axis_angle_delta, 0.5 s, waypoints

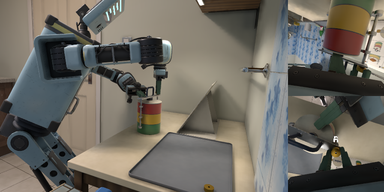R 505 -75 204, -1 0 -100, 15 99 0, 25. L 422 -87 177, 22 -95 -23, 97 23 0, 0. Base. Camera 192 -1082 346, 23 96 -16, 97 -22 4

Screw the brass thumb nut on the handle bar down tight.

right position: -0.1 0.0 -0.1; rotation: -0.01 0.00 -1.00 62.1; gripper: 1.6
left position: 0.1 0.0 -0.9; rotation: 0.87 0.44 0.20 1.6
base: 0.0 0.0 0.0
